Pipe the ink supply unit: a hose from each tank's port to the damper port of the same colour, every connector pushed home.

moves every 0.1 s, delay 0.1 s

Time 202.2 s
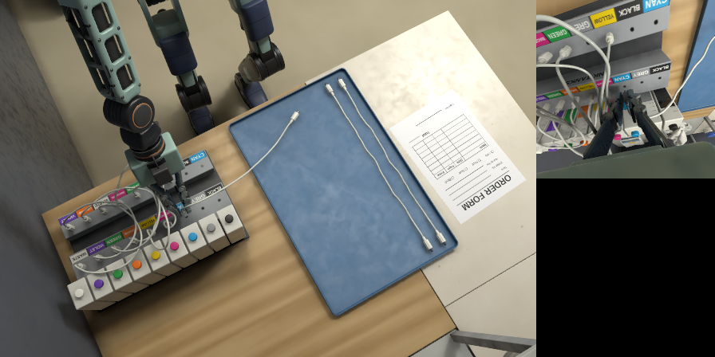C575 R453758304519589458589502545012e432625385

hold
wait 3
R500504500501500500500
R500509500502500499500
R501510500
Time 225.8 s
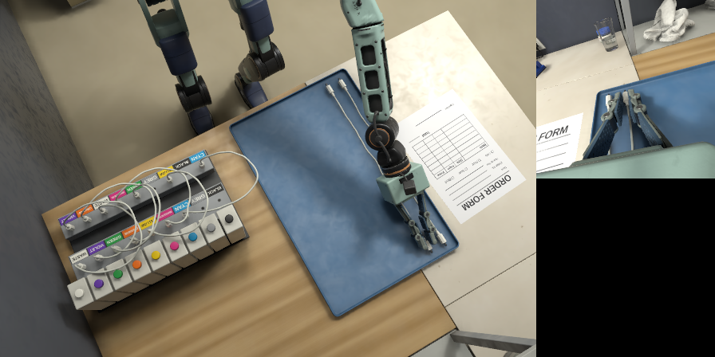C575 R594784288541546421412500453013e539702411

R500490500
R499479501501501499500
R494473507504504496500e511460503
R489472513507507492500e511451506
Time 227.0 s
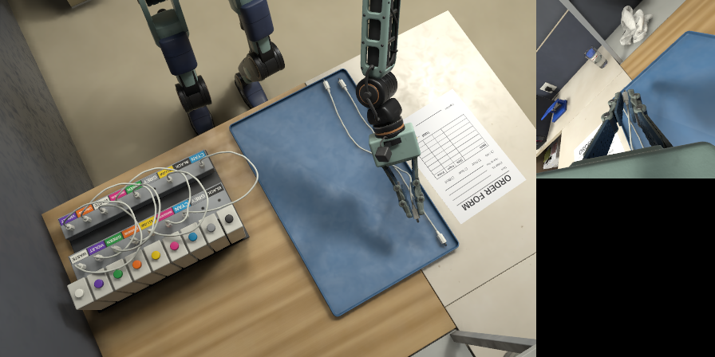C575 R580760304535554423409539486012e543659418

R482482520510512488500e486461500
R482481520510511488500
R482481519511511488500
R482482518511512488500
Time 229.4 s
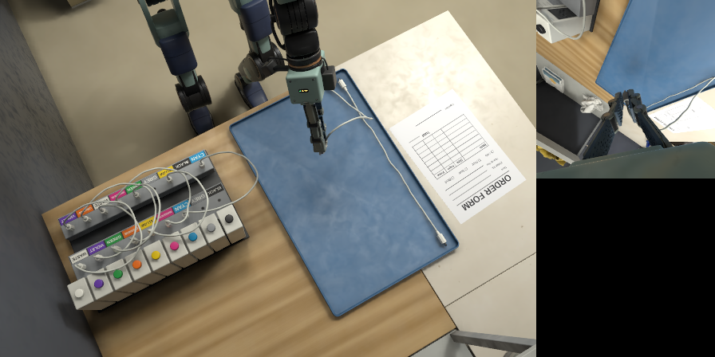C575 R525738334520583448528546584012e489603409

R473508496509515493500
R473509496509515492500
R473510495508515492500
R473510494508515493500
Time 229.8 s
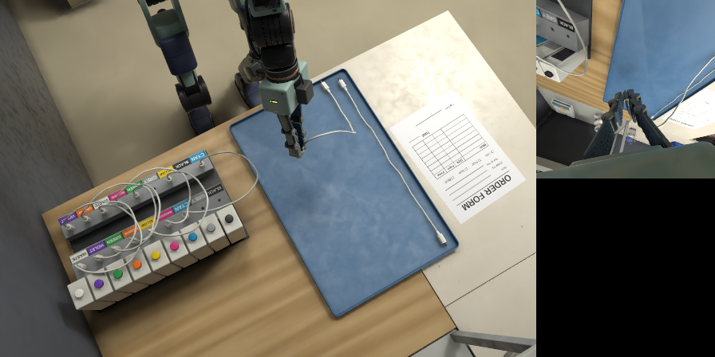C575 R515741333519587454550532581012e482604404

R473511494508515492500
R473512493507516492500
R471514491507516492500
R470517488506516492500
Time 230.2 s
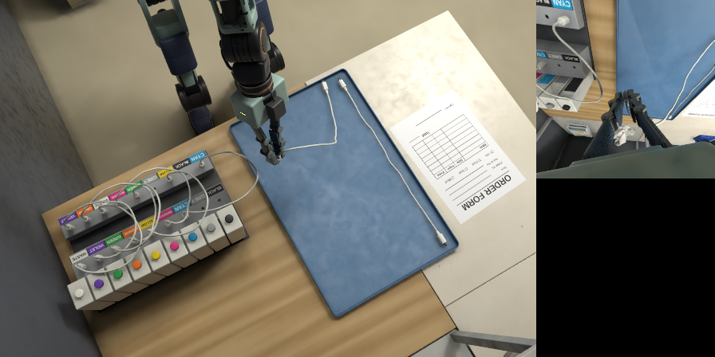C575 R503746331519589459570517569012e470606397

R468521483503516492500
R466524479502515492500
R465519479501511494500
R463512479500508496500
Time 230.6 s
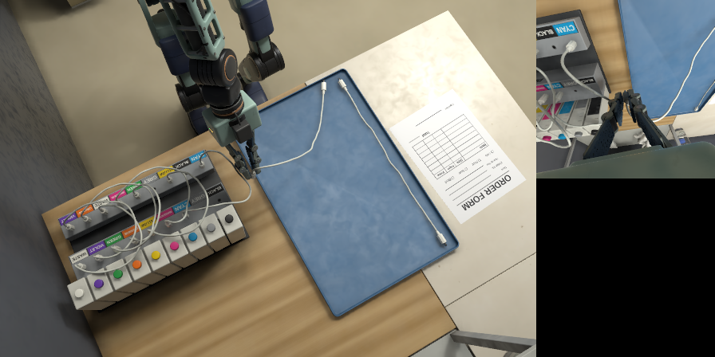C575 R489755324520590461586503551012e455615388

R464505480
R466501481
R467500482500500500500
R469500483
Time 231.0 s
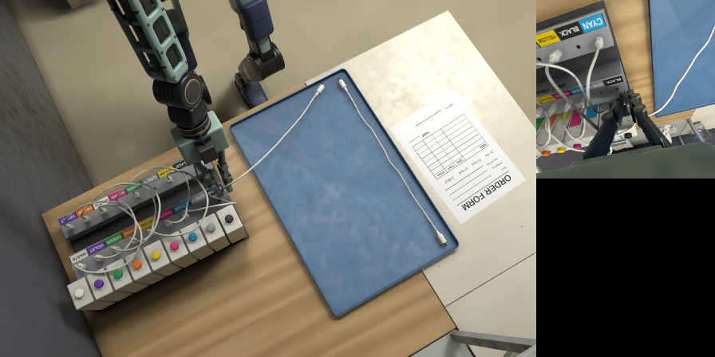C575 R472758314521589460589499545012e439621385

R475500487
R484500492
R493500496
R498500498
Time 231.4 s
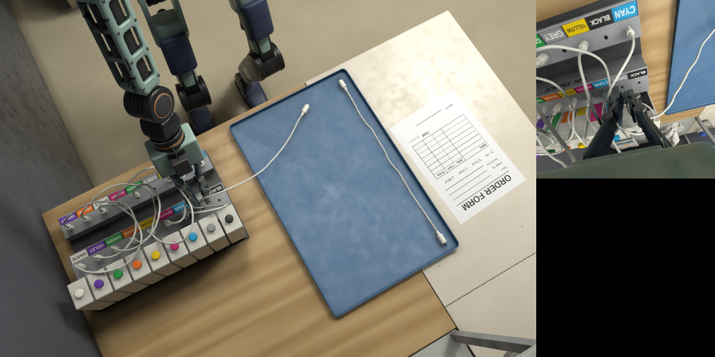C575 R462758309521589460589499545012e435623385

hold
hold
hold
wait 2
R500505500
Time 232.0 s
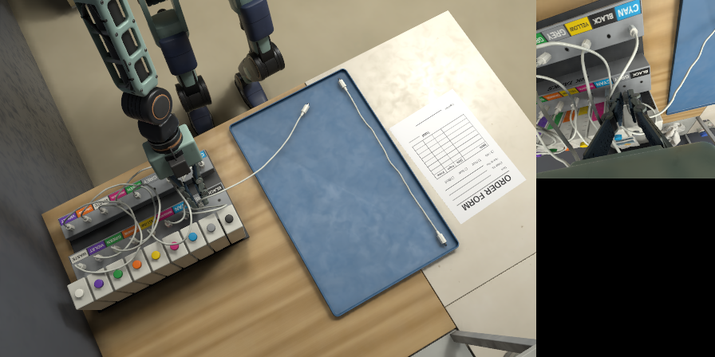C575 R462758309521589459589500545012e435623385

R500509500501500499500
R500510500
R500509501
R500509502
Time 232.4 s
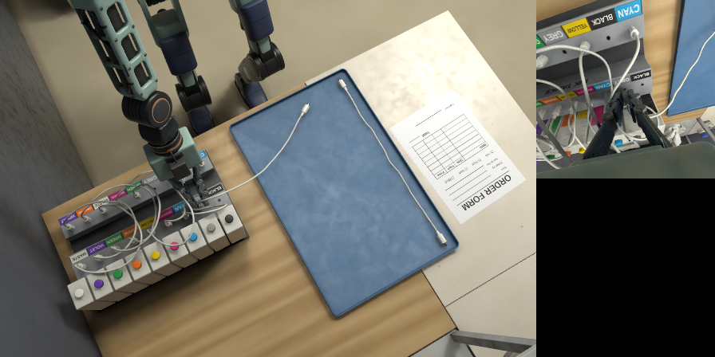C575 R462762309522589460589498545012e433626383

R500510502
R500514502
R500519503
R500521503
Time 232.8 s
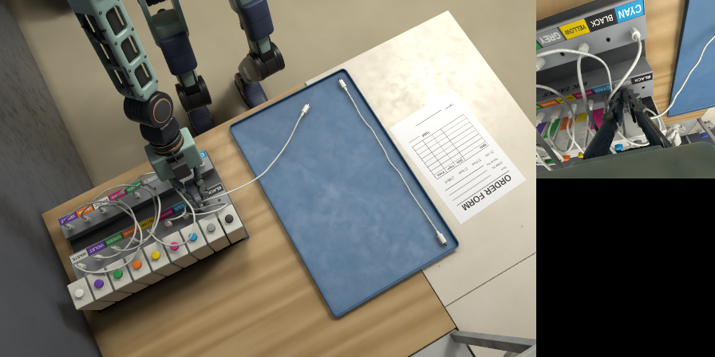C575 R462763309522588459589499545012e432628383

R500522504
R500523504
R500521504
R500514503
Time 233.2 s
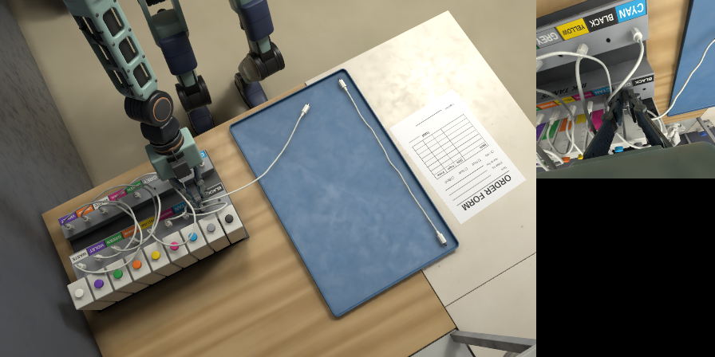C575 R462765309522587457589500545013e429630382

R500507502
R500501501
R500496500
R500495500
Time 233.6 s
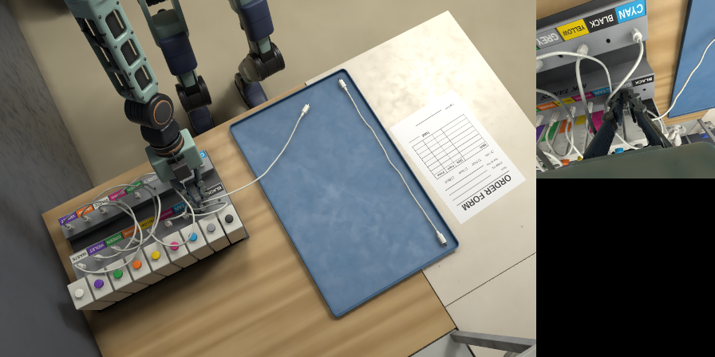C575 R462765309522589460589499545012e432628382

hold
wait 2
R500495500499500500510
R500495500499500499508
hold
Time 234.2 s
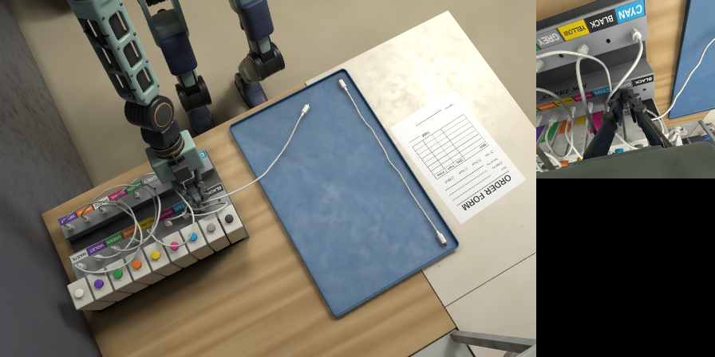C575 R462765309521589460589499545012e433628382

hold
hold
hold
R499498502500500500500
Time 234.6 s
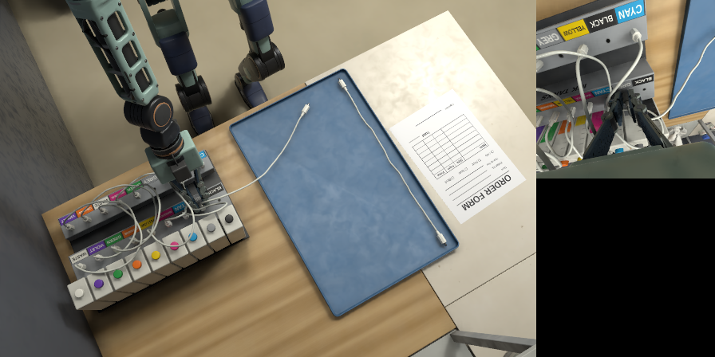C575 R463763308522589460589498545020e432627383

hold
hold
hold
hold
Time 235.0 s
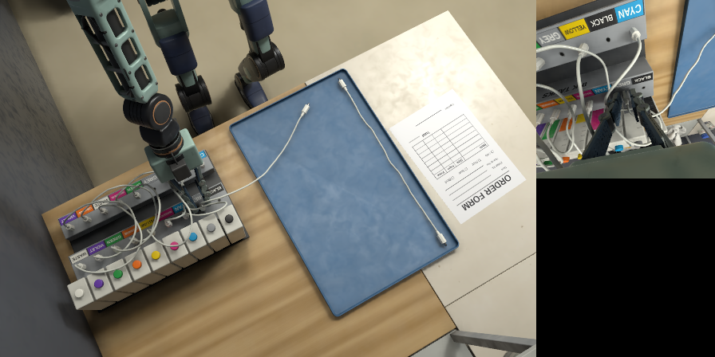C575 R462763309522589460589498545021e432627383

hold
R500501500
hold
R500501500
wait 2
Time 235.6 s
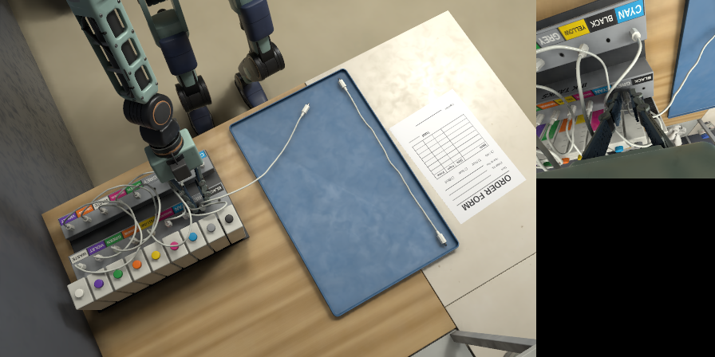C575 R462764309522589460589498545021e432628382

R498491503
R496479508
R495465513502501499500e508469522
R494455518505503498500e515462529
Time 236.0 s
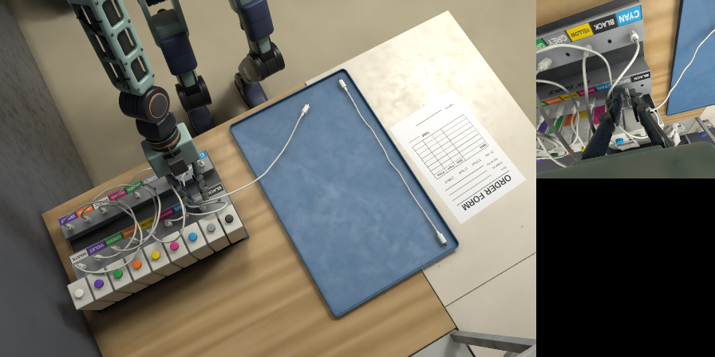C575 R461755312522589461590497544021e433620388

R497453521509505496500e521463530
R499455524513506494500e525468528
R504462524515507494500e524477521
R507468524516508494500e521483516
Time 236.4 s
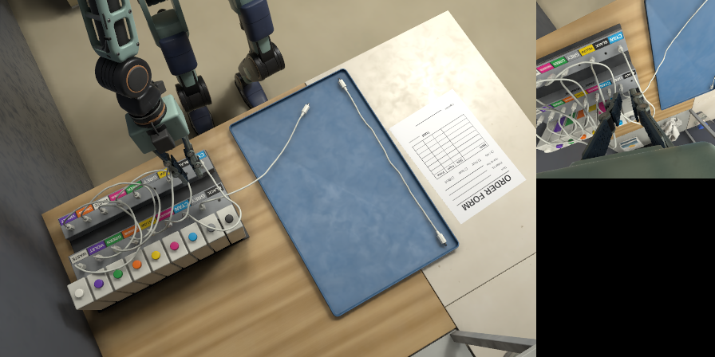C575 R460738321525592471592486536021e440609398

R512478526517508494500
R517486526518508495500
R520493526518507496500
R524498528518507497500
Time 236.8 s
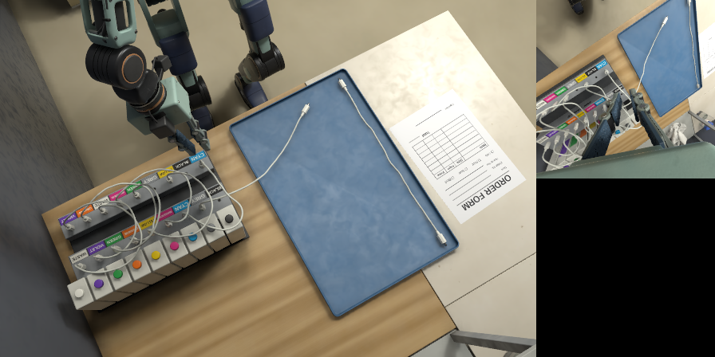C575 R466729332531595491594472519021e448603403

R525502528517507497500
R526505528517507497500
R528507528518507498500
R530509527518507498500
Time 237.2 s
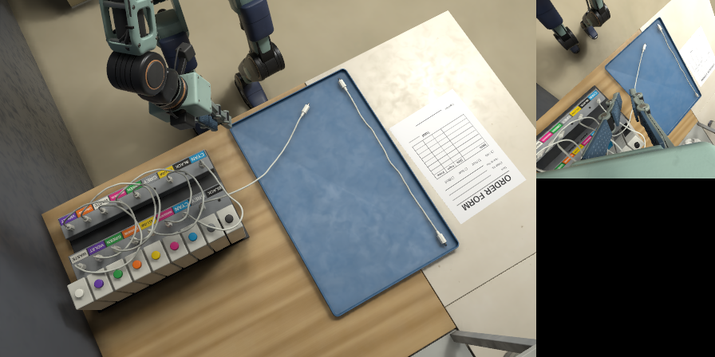C575 R479731346535592515594465498021e454605399

R530512525518506498500
R530514524518506499516
R530516522518507500500
R530517521517507500500
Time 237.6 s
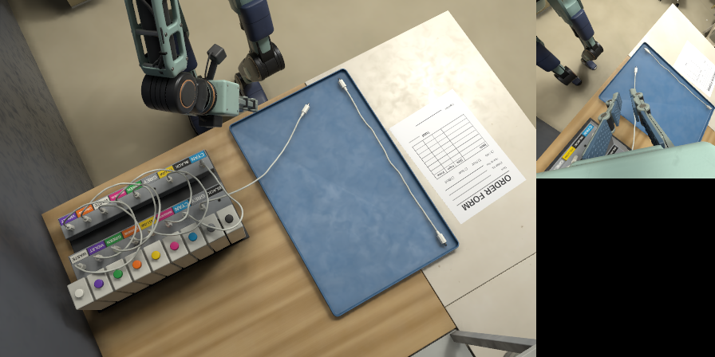C575 R491735355538586533592466482025e457610393

R530520518517506501500
R531522516518506502500
R531525514518506503500
R531526512517506503500
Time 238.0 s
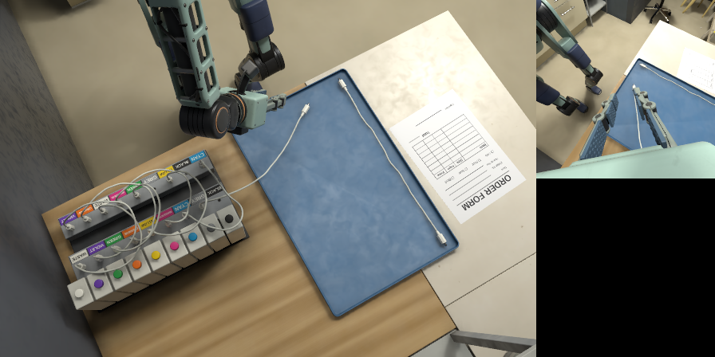C575 R504744363540576551590476465037e463621382

R532528512517505503500
R531529511516505503500
R530532510516505504500
R526534508514505504500
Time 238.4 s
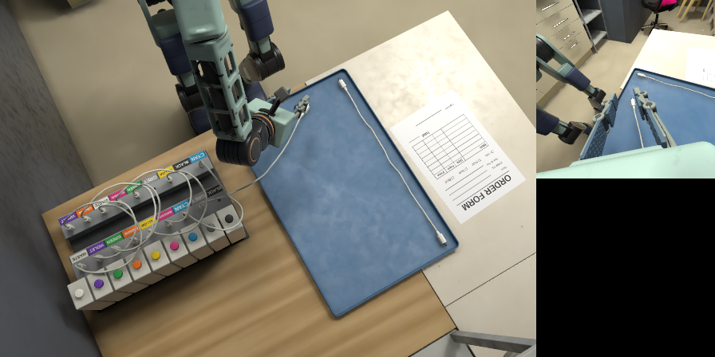C575 R519759368541561568588494453037e474645369

R517535506509504502500
R508534504504502500500
R503527501
R501518500
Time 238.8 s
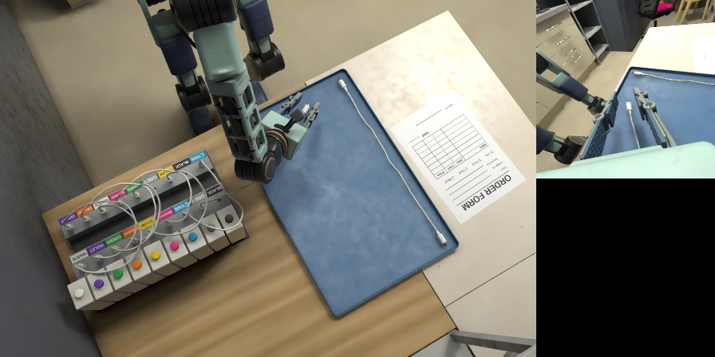C575 R524772370542555573586500450037e477659365

R500509499
hold
hold
hold
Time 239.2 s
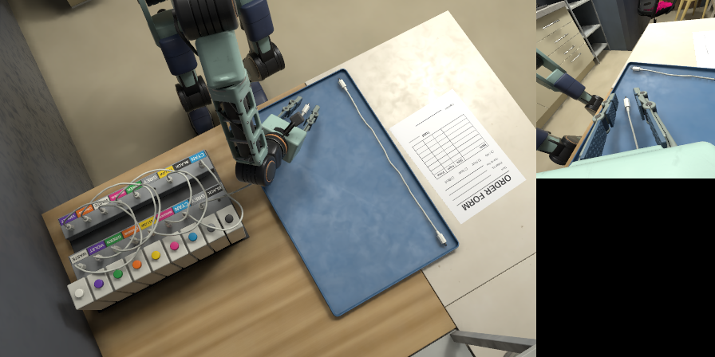C575 R524775370542555572586500450037e477663364

hold
hold
hold
R498505501500500501484
R497510502499500501500
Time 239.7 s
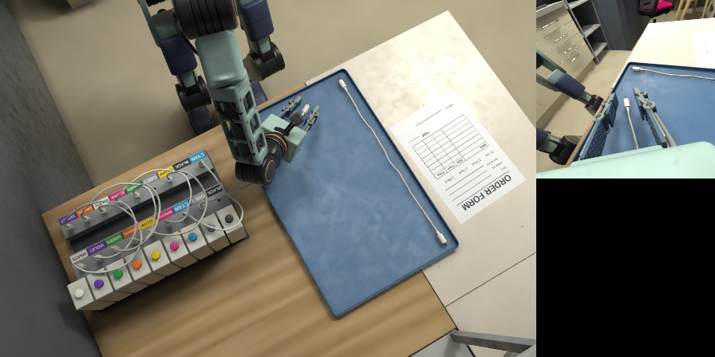C575 R524776370542555572586500449037e477663364

R498512502
R499510501
R499510500500501501500
R500509500
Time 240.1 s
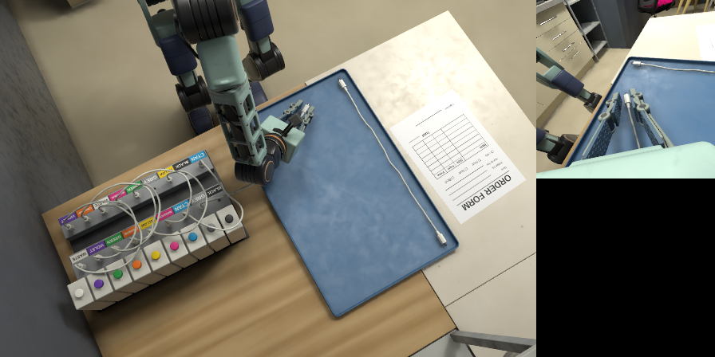C575 R523781370542556571586501449021e477667364

R500508500
R500507500
hold
hold
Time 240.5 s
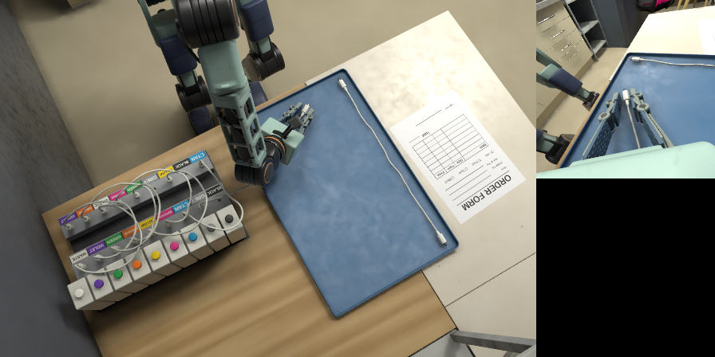C575 R523783370542556571586501449021e477669363

R500501500499500500490
R500501500499500500490
R500502500500500500490
R501501500500500500486
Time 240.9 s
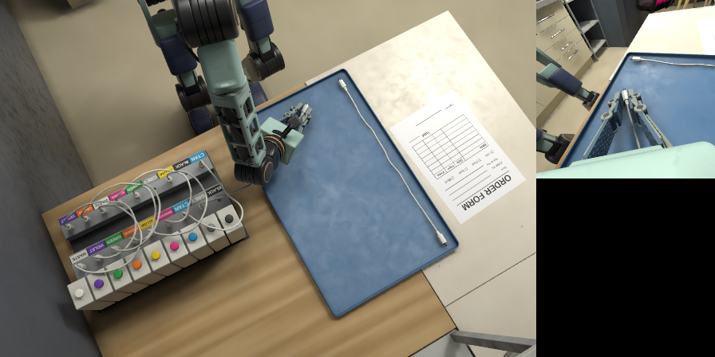C575 R523783370542557571586500449013e477668363

hold
hold
hold
hold
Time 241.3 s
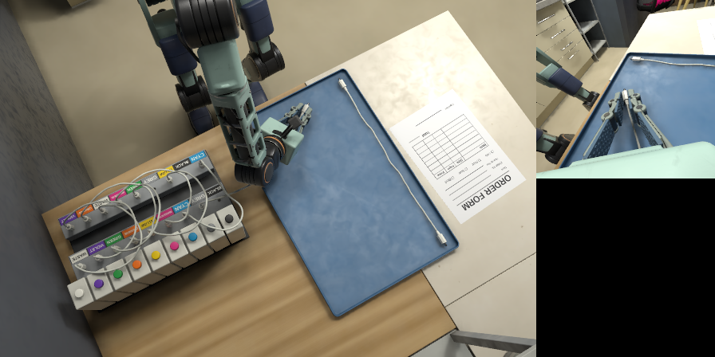C575 R523783370542556571586500449012e477669363

R500492500
R499482500499499500500
R490473499495497501500
R481469497491494502500
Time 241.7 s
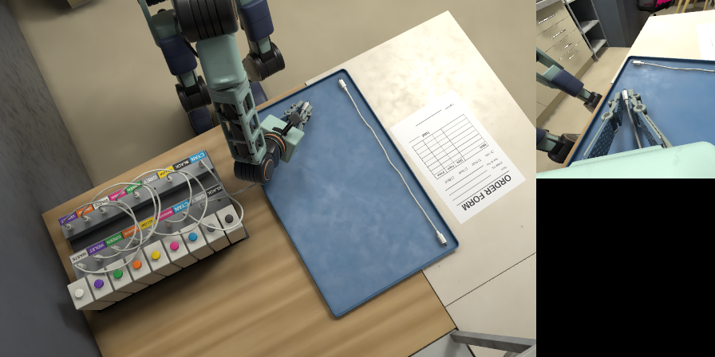C575 R523778370541558570586500450012e477665364

R473470496487492503500
R470474496485491504500
R469475495485491504500
R469476495485490504500
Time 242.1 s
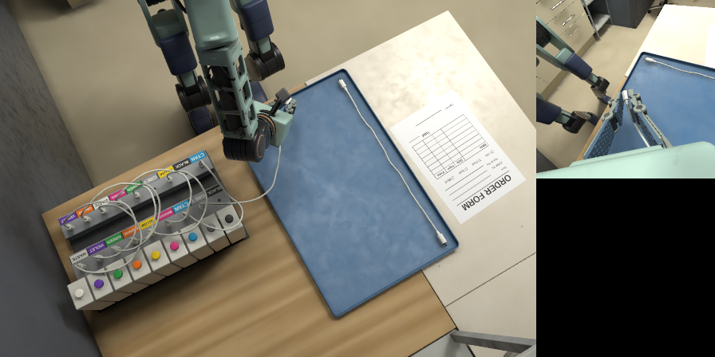C575 R509764368529575559592494462012e475637372

R469477495485490504500
R469476495485491505500
R469476495485491505500
R469477495485490504500
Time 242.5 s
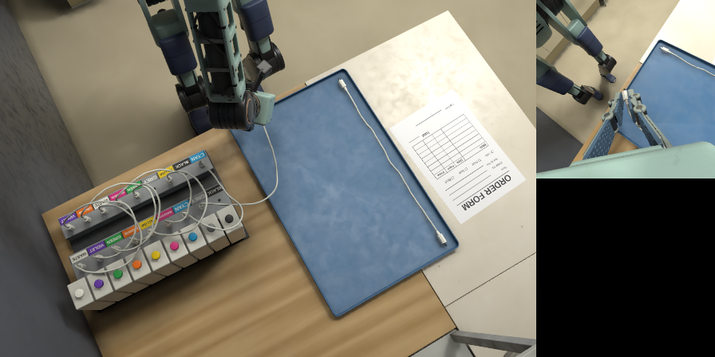C575 R497755367518587545596493475012e474623381

R468478495485490504500
R468480493484491504500
R467483492484491503500
R466486492484491502500
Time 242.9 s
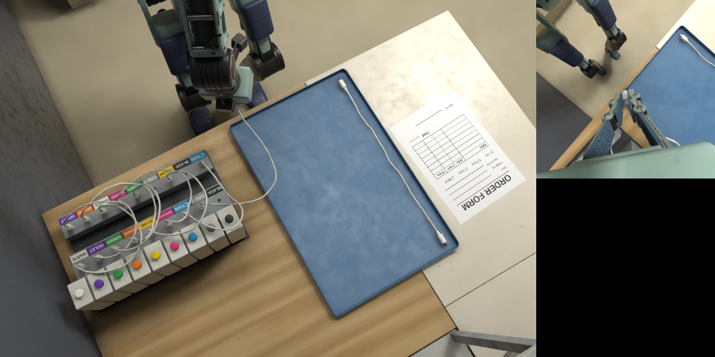C575 R481745364508597521600494493012e470605399

R465490491484491502500
R465493490485491501500
R464497488484491501500
R464502487484491500500
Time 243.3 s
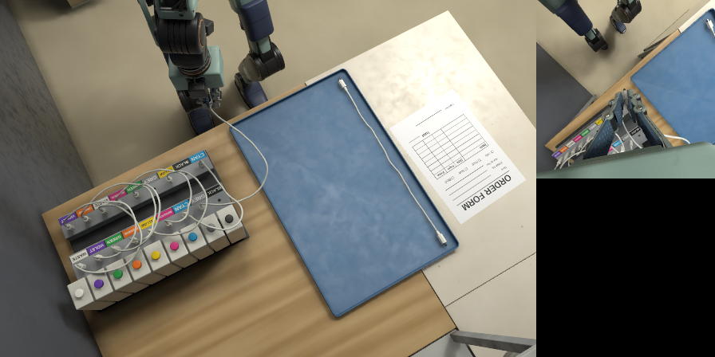C575 R468742360505600501600495506012e465600407

R466506487486492499500
R468509486487492499500
R469512487488492498500
R471515488489493497500
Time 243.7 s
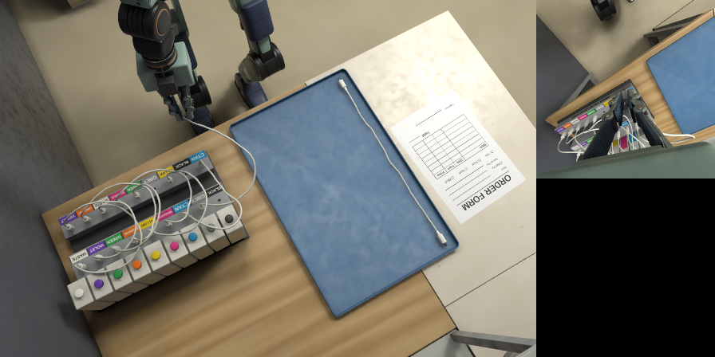C575 R451746354508597479598496522012e447600409

R472516487489494497500
R469518486488493497500
R466521484487492496500
R464523482487492495500
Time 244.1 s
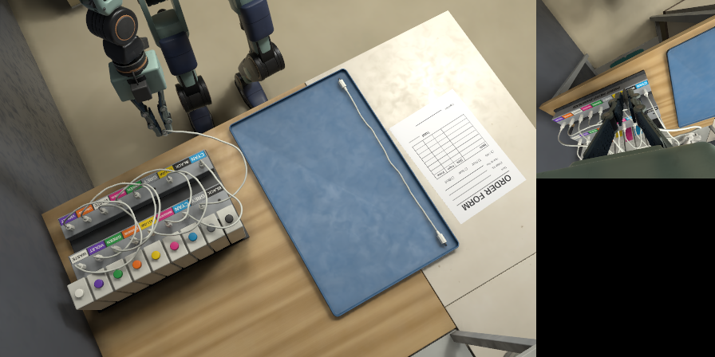C575 R440753349515593466595496531012e425607409

R463524480486491496500
R469523476486492496500
R485518470490495497500
R502512467495497499500
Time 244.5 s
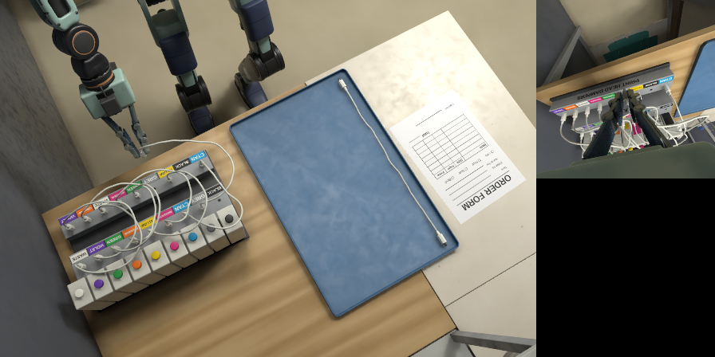C575 R426763337527582450590498544012e390634419

R513508466
R515505470
R511503479
R507501487
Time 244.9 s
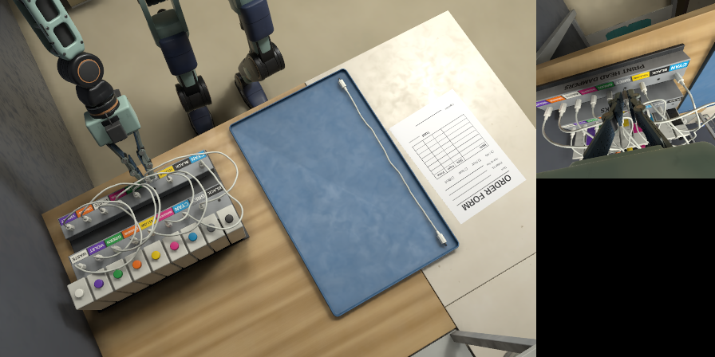C575 R432766324527582449589499545012e394638407

R503500495
hold
hold
hold
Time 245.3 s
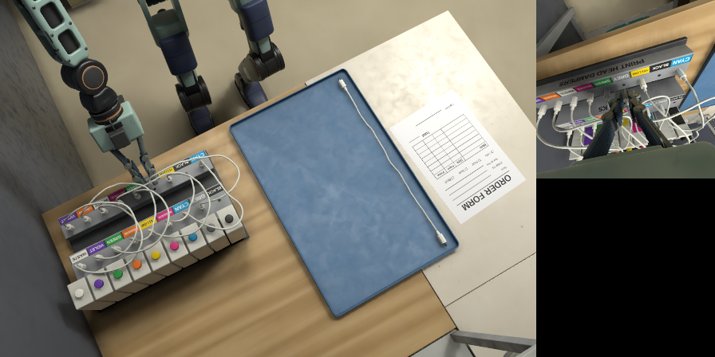C575 R432766323527582449589499545012e394638406

hold
hold
hold
R500504500500500499500
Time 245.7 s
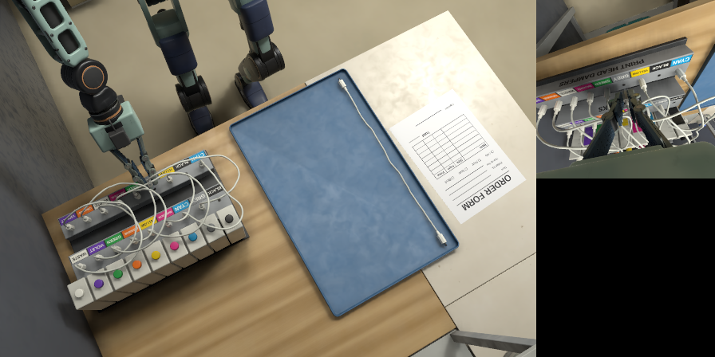C575 R432766323527582449589499545012e394638406

R500508500
R500509500
R500509500
R501508500501500500500
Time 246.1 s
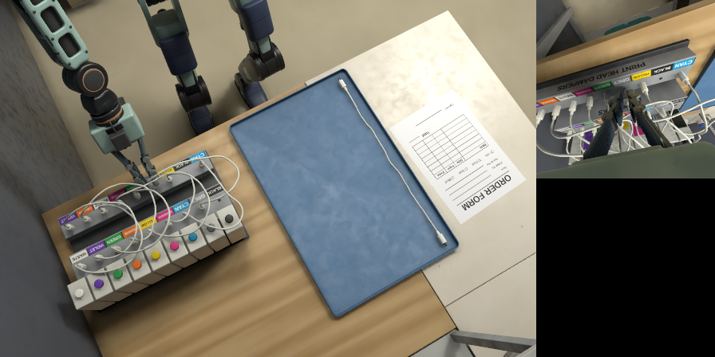C575 R432769323528582449589498545012e393641406

R501509501
R501514502
R501518502
R501521502
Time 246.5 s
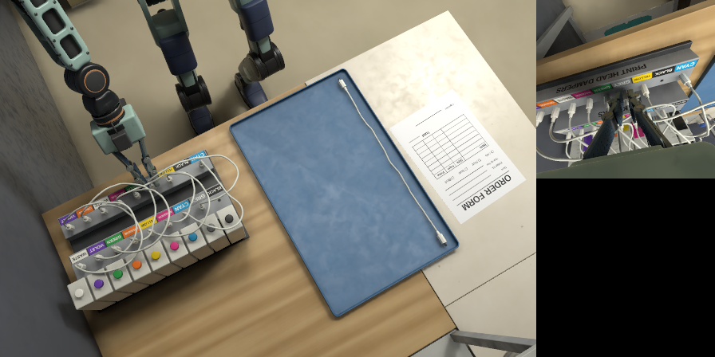C575 R432771323528581448589498545012e392643406

R501523503
R501521503
R501520503
R501514502
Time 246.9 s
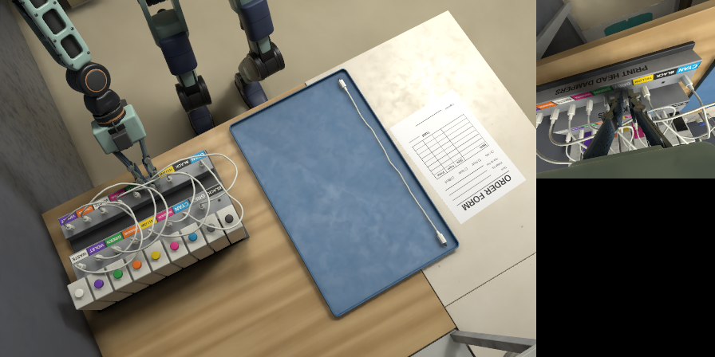C575 R432772323528580446589499545012e390646406

R501508501
R501503500
R500499500
R500498499
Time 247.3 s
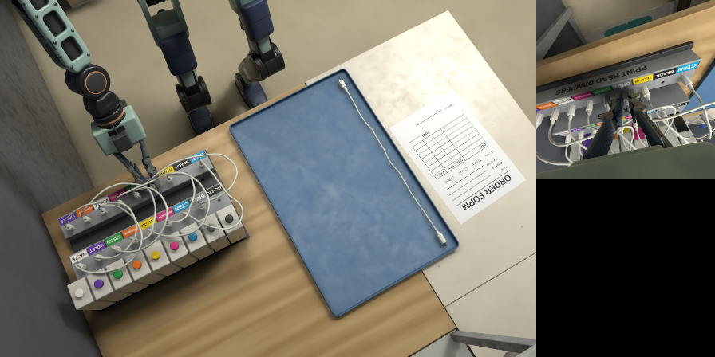C575 R432772323528582449589498545012e392644405

hold
hold
R500498500499500499510
R500498500499500499509
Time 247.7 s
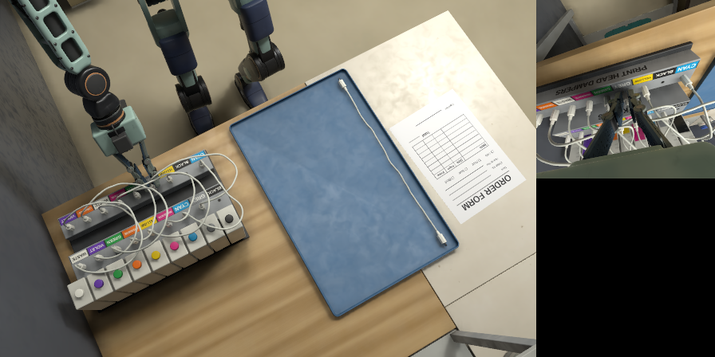C575 R432771322528582450589497545013e393643405

R500498500500500500500
hold
hold
hold
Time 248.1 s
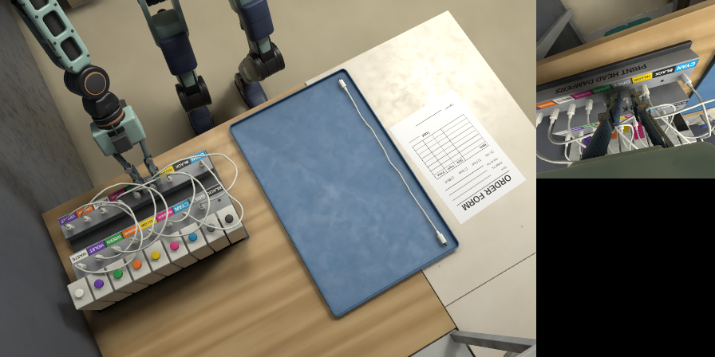C575 R432771322528582450589497545021e393642405

R498492505
R495481510
R494467518500498500500
R495459524501494501500
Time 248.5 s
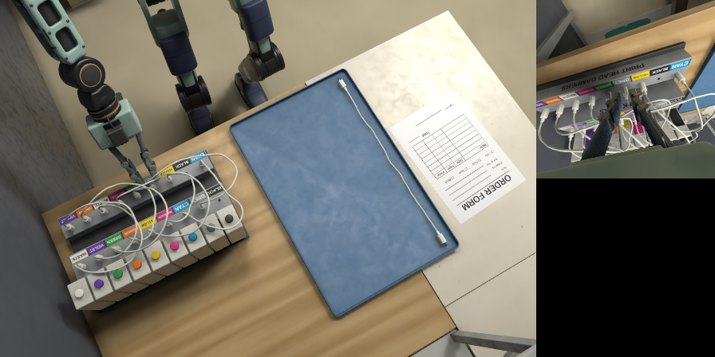C575 R431763327528582450589498546021e393635411

R500459530502489502500
R507464532503484502500
R516470531503481501500e508476525
R523475526503481501500e509482517
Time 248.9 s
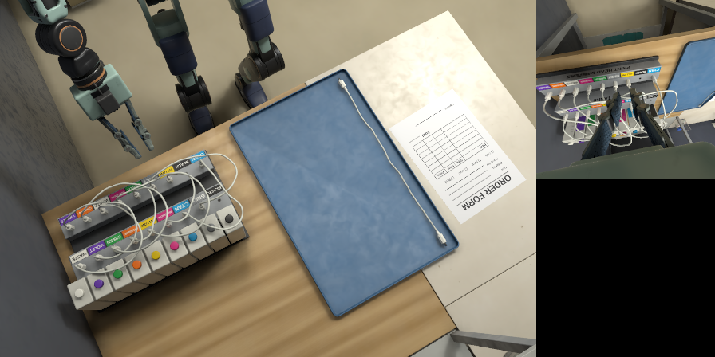C575 R433746340535584460577498563021e396621425

R530480521502481500500e507488509
R534483518502481499500e506492502
R539486515502481499500e506495496
R543487513502480499500
